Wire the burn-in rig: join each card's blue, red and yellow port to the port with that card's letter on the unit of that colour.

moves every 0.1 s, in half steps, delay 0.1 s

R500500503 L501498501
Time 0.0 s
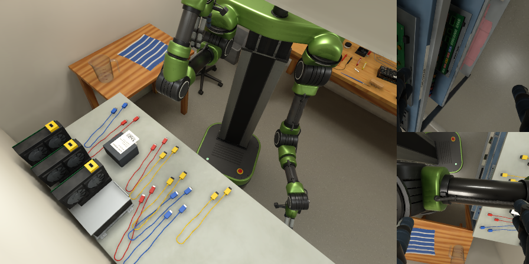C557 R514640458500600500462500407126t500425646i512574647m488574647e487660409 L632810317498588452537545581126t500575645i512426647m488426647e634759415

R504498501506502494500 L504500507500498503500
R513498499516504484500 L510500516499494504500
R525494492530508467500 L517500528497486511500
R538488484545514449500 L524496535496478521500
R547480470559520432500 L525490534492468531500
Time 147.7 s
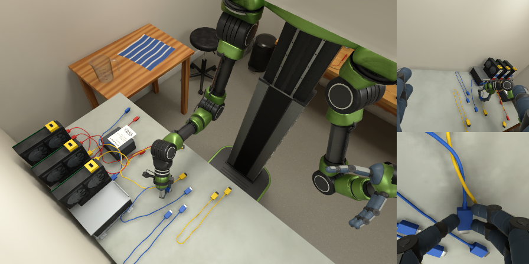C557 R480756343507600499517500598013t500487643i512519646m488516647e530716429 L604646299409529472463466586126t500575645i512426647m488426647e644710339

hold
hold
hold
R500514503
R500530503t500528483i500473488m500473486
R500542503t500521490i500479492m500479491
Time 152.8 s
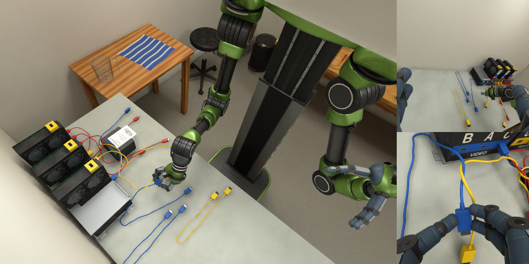C557 R473747348436577497451462578013t500486644i512516646m488516646e538718437 L604646299409529472463466586126t500575645i512426647m488426647e644710339

R470486535549414558500
R469486537554414557500
R467486538555414555500
R465486538557414551500
R462488538561416547500
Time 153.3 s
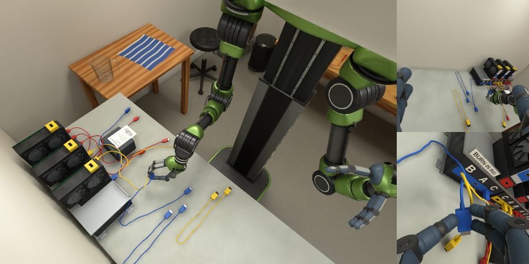C557 R466744353418552476443423527013t500486644i512516646m488516646e543719446 L604646299409529472463466586126t500575645i512426647m488426647e644710339

R456488535564416544500
R452490531566416541500
R449492525569416535500
R448492518572416533500
R445494510575416527500
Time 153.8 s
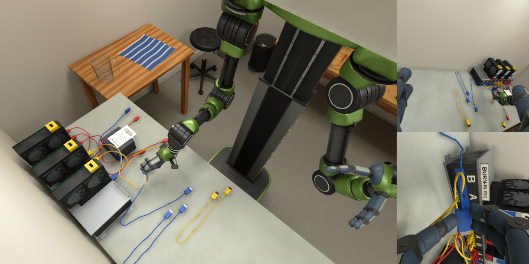C557 R458741359425544451470411466013t500486644i512516646m488516646e544719448 L604646299409529472463466586126t500575645i512426647m488426647e644710339

R445496501575416521500
R443498494575416516500
R446500489576414511500
R448500484578414504500
R449502480579416497500
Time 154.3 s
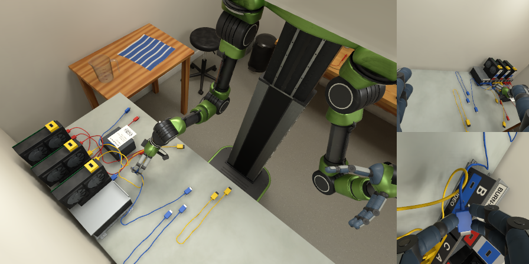C557 R448741358449562440513437423013t500486644i512516646m488516646e536719439 L604646299409529472463466586126t500575645i512426647m488426647e644710339

R451500479579418492500
R452502477579420483500
R456502479578424479500
R462506479575430473500
R469520483561444476500
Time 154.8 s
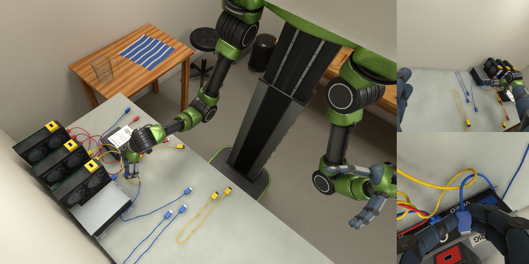C557 R439743354481590461555477420013t500486644i512516646m488516646e518712421 L604646299409529472463466586126t500575645i512426647m488426647e644710339

R477534486545458480500
R486550492527476487500
R492558494
R496552499
R497540500503498500500
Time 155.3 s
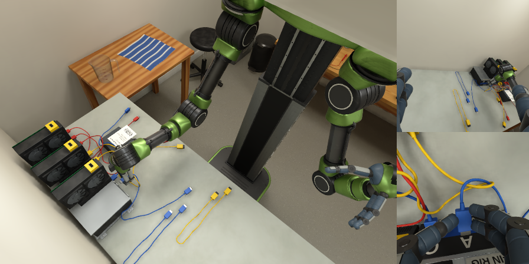C557 R435750352500599487574491433013t500486644i512516646m488516646e507703410 L604646299409529472463466586126t500575645i512426647m488426647e644710339

hold
hold
R500504500499500501500
hold
hold
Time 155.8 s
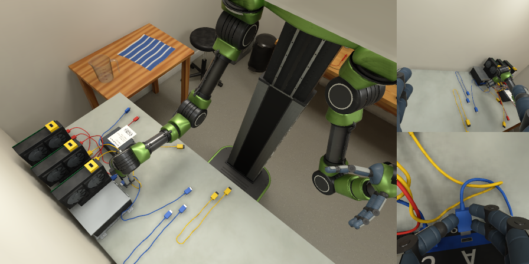C557 R435755351501599488574492434013t500486644i512516646m488516646e507703409 L604646299409529472463466586126t500575645i512426647m488426647e644710339

hold
R496496499499500499500
R492494494
R487494490
R486498489
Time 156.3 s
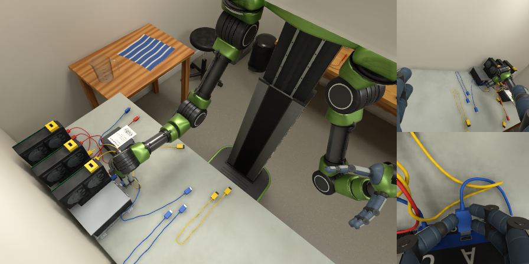C557 R434755351501599488574491434013t500486644i512516646m488516646e507703409 L604646299409529472463466586126t500575645i512426647m488426647e644710339

R489502489
R492506492
R492506492
R490502490
R482498482497498500500
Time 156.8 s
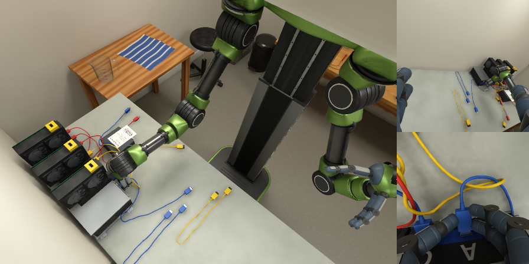C557 R432756349501599488574491434013t500486644i512516646m488517646e505700407 L604646299409529472463466586126t500575645i512426647m488426647e644710339

R475496475496498501500
R473496473
R479496479496500504500
R492498494497502503500
R503498506499502501500
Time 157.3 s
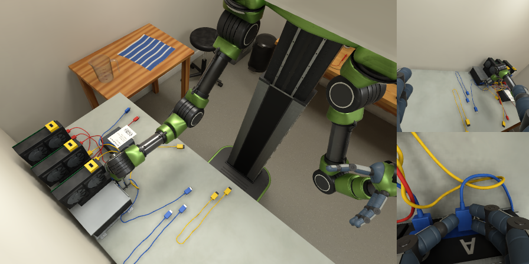C557 R431755347502599487575490434013t500486643i512516646m488517647e502698404 L605646300408529472463466586126t500575645i512426647m488426647e644710339

R504498507
R504498507
hold
hold
hold
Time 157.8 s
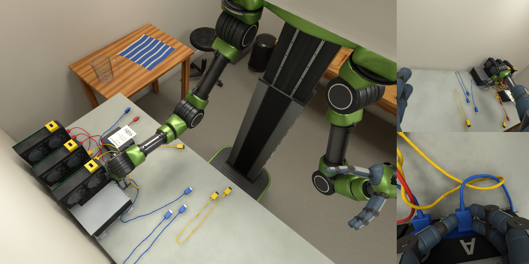C557 R431755347502599487575490434013t500486643i512516646m488517647e503699406 L604646299409530472463466586126t500575645i512426647m488426647e643710339

hold
Rt500525487i500478491m500478491
Rt500509497i500492498m500492498
Rt500499500i500501500m500501500
Rt500498500i500502500m500502500
Rt500497499i500503499m500503499
Ri500503500m500503500
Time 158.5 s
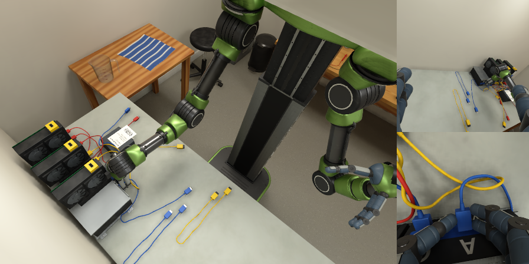C557 R431755348501599487574490434018t500484644i512518647m488519647e504699406 L604646299409529472463466586126t500575645i512426647m488426647e644710339

Rt500498500m500502500
Rt500498501m500502500
R500496503t500497501i500501500
R503490506t500497501i500501500
R507478510t500497501
R520464523496502501500
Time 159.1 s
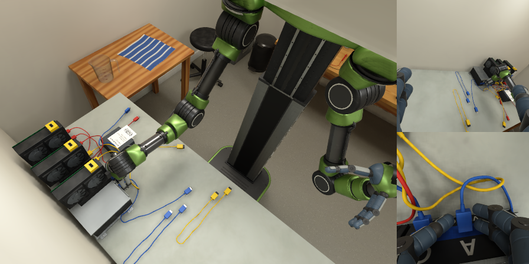C557 R432755348501599487574490434025t500480644i512521646m488522647e504700406 L604646299409529472463466586126t500575645i512426647m488426647e644710339

R533450533490508504500t500498501
R549450541473522507500
R562458542456536510500
R574472540438554511500
R581482533426566508500
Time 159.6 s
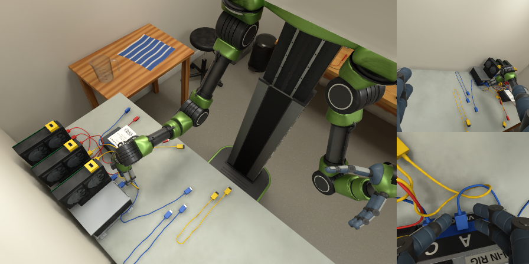C557 R438747353497597477569485429028t500477646i512521646m488522647e511707414 L604646299409529472463466586126t500575645i512426647m488426647e644710339

R586486527421576503500
R589488521419582496500
R592490513421584486500
R592492501422586476500
R588492483426586466500
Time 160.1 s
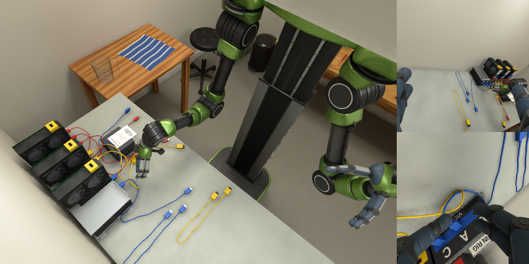C557 R453744356474576440532449421028t500477646i512522646m488522647e531718435 L604646299409529472463466586126t500575645i512426647m488426647e644710339

R582492466432586458500
R572494448438586449500
R561496434443586443500
R548498421449586438500
R540500415456586434500
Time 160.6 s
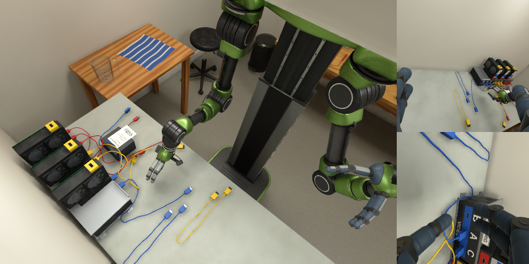C557 R468742349453556432475417449028t500477646i512522646m488522647e541719444 L604646299409529472463466586126t500575645i512426647m488426647e644710339

R534500412465586428500
R531504412472586424500
R530508414482586419500
R528514418489584418500
R527520425500582415500
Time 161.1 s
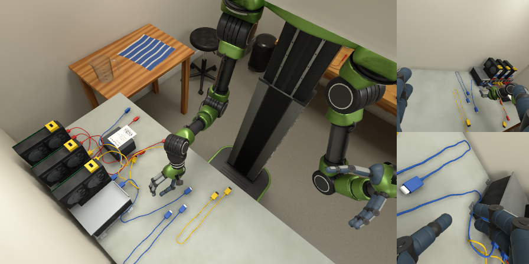C557 R474743332445565448424435498028t500477646i512522646m488522647e535718433 L604646299409529472463466586126t500575645i512426647m488426647e644710339

R528528432509580415500
R527536445520578415500
R525542455530576417500
R523544466538572419500
R518542473544566425500
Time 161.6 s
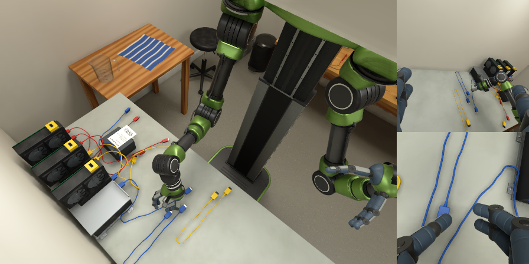C557 R480751319472594481412484545028t500477646i512522646m488522647e522709410 L604646299409529472463466586126t500575645i512426647m488426647e644710339

R516532482538552439500
R511522489530536456500
R507512496518522473500
hold
hold
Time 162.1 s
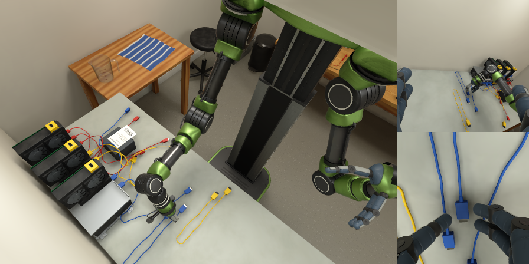C557 R483756316503600505425499566028t500477646i512522646m488522647e514700399 L604646299409529472463466586126t500575645i512426647m488426647e644710339

hold
hold
hold
R499516504497498500500
R500534506497496500500
R500544506
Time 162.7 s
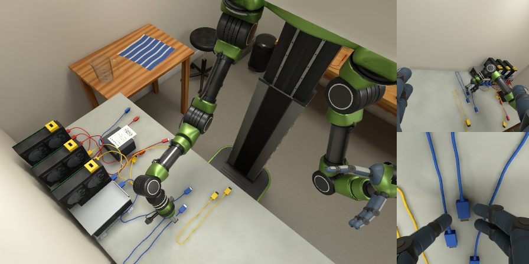C557 R483757316505600506427500568028t500477646i512522646m488522647e513699398 L604646299409529472463466586126t500575645i512426647m488426647e644710339

R500542506
R500528503
hold
hold
Rt500505500i500497501m500495500
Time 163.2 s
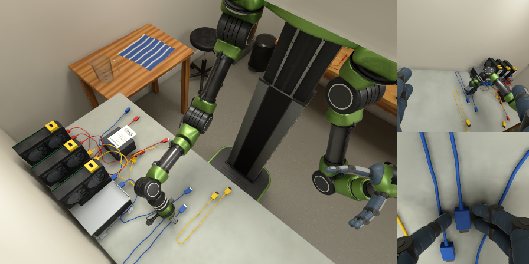C557 R483763316505600505426500567027t500477646i512521646m488522647e513699398 L604646299409529472463466586126t500575645i512426647m488426647e644710339

Ri500496501
Rt500505500m500495500
Rt500506500i500495500m500494500
Ri500495500
Rt500501500i500495500m500499500
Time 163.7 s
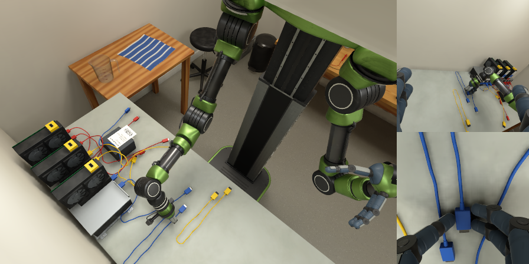C557 R483763316505600505426500567019t500482646i512519647m488517647e513699398 L604646299409529472463466586126t500575645i512426647m488426647e644710339

Rt500507497i500496498m500494497
Rt500519491i500486495m500484493
Rt500528484i500479491m500477489
R501496504t500529484i500478491m500476489
R501488504t500530482i500476489m500473487
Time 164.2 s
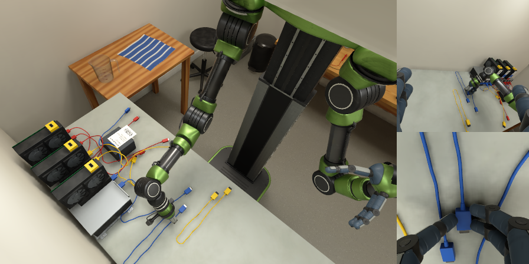C557 R483764316505600505426500567014t500486644i512517646m488516647e513699398 L604646299409529472463466586126t500575645i512426647m488426647e644710339

R501474504t500531482i500474488m500471486
R501462504t500531481
R500456503i500473487
R501458504m500470485
R500468503
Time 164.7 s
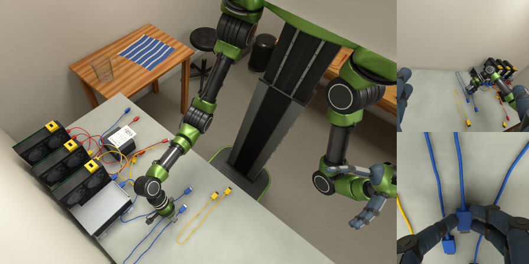C557 R483759316505600505426500567013t500486644i512517646m488516647e513700399 L604646299409529472463466586126t500575645i512426647m488426647e644710339

hold
hold
hold
hold
R499494504494492508500
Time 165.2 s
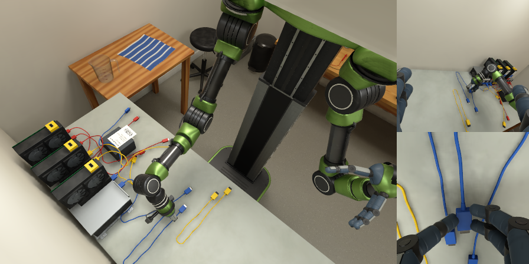C557 R483756316505600506426500567013t500486644i512517646m488516646e513700399 L604646299409529472463466586126t500575645i512426647m488426647e644710339

R497490508487484518500
R494482514476470535500
R492474520466456551500
R487470527462442564500
R484466533463432571500
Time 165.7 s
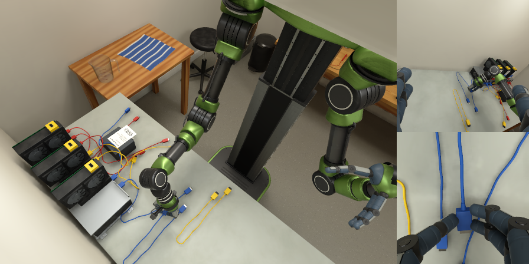C557 R482753318483598489415491552013t500486644i512517646m488516646e520707407 L604646299409529472463466586126t500575645i512426647m488426647e644710339

R483468540469426574500
R480470545475422576500
R477472551483420576500
R475476557491418576500t500530482
R473478561500416576500
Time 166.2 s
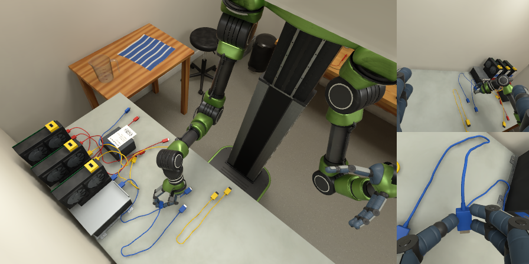C557 R477747325453577457412453511013t500486644i512517646m488516646e530715424 L604646299409529472463466586126t500575645i512426647m488426647e644710339

R473480564507416575500
R473482566516414572500
R470482566523414571500
R467484566530412566500
R465484564535412564500
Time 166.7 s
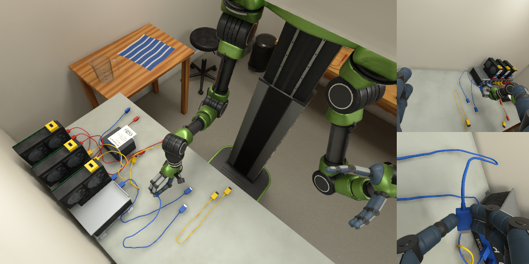C557 R471743337452559435451420465013t500486644i512517646m488516646e536718436 L604646299409529472463466586126t500575645i512426647m488426647e644710339

R460484562542414559500
R455486557548414557500
R449488548554414551500
R441492537559414545500
R438496523565416537500
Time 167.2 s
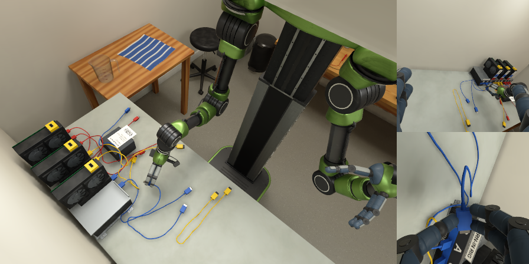C557 R464741345467563430505427432013t500486644i512517646m488516646e536718437 L604646299409529472463466586126t500575645i512426647m488426647e644710339

R435498508569416530500
R435500494575418521500
R435502486578420513500
R441504480579424503500
R448508479578430496500t500530483m500470484
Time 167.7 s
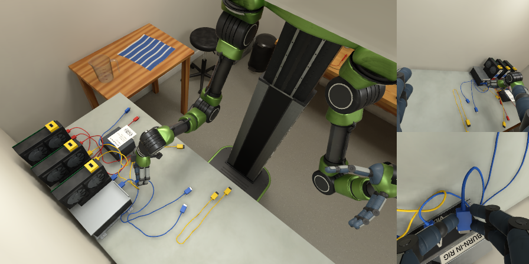C557 R452742346488587452556466424013t500486644i512517646m488516646e524714424 L604646299409529472463466586126t500575645i512426647m488426647e644710339

R458520483566442493500
R469534486552456493500
R480550492533474496500
R489558494
R494554497
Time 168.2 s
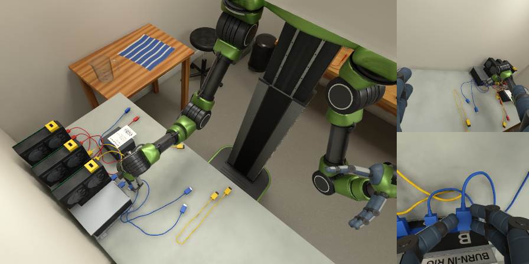C557 R445748343502599486578490438013t500486644i512517646m488516646e512704407 L604646299409529472463466586126t500575645i512426647m488426647e644710339

R497542500
R499526501500500500500
R499512501
hold
hold
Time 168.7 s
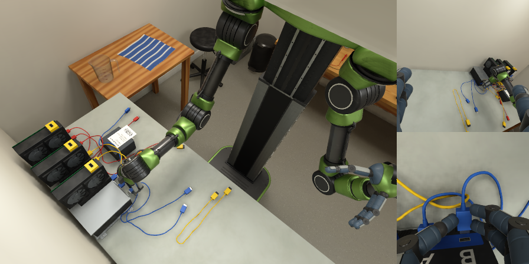C557 R444754343502599488578491438013t500486644i512517646m488516646e511703406 L604646299409529472463466586126t500575645i512426647m488426647e644710339

hold
R496498499497500500500
R490496493
R487496487
R486498486t500529484i500472486
R490504490
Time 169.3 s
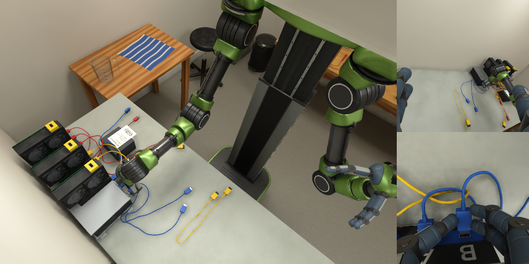C557 R443754341502599487578490439013t500486644i512517646m488516646e510702406 L604646299409529472463466586126t500575645i512426647m488426647e644710339

R492506492
R492506494
R489500489499500501500
R482500482497500503500
R475498475
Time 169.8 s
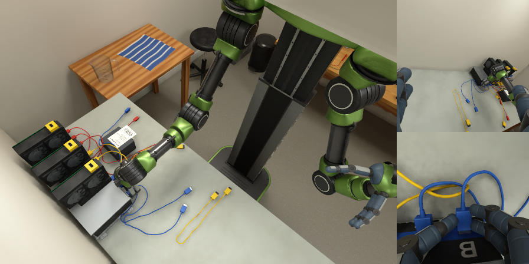C557 R442755340502599487578490439013t500486644i512517646m488516646e508701404 L604646299409529472463466586126t500575645i512426647m488426647e644710339

R473498473496500504500
R479498479t500532480i500474488m500472486
R493498496497500500500
R501498507
R503498508500500500500
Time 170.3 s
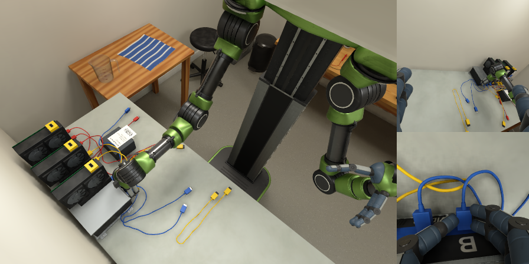C557 R441755338502599487578490439013t500486644i512517646m488516646e507699402 L605646300409529472463466586126t500575645i512426647m488426647e644710339

R504498507500500500500
hold
hold
hold
hold
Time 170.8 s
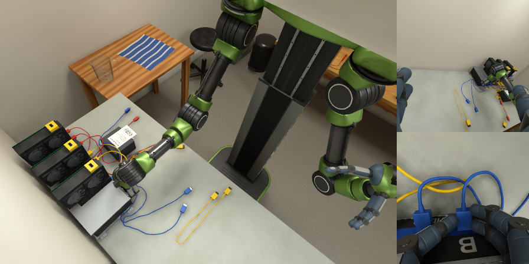C557 R441755339502599487578490439013t500486644i512517646m488516646e508700403 L604646299409529472463466586126t500575645i512426647m488426647e644710339

Rt500525487i500479492m500478491
Rt500509497i500493498m500492498
Rt500499500i500501500m500501500
Rt500498500i500502500m500502500
Rt500497499i500503499m500503499
R501500504m500503499
Rt500498500i500502500
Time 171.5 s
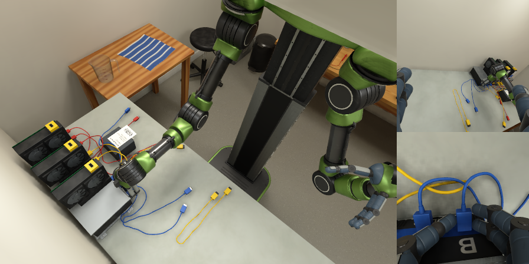C557 R441755339502599487578490439020t500483644i512520646m488519647e508700403 L604646299409529472463466586126t500575645i512426647m488426647e644710339

Rt500497500i500500501m500502500
R500498503t500496501
R503490506t500496501i500500501
R507480510t500496501i500502500m500502500
R520462523496502501500t500497501
R537450534489508503500
